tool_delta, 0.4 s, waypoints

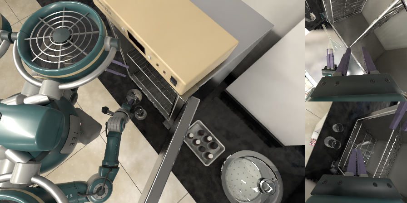R -125 782 242, 13 76 64, 35 -64 69, 2. L -156 717 386, 92 30 -26, 38 -49 78, 35. Camera 1112, -2 95 30, 100 2 0

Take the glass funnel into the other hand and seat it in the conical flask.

R481451525523489488498 L500500500
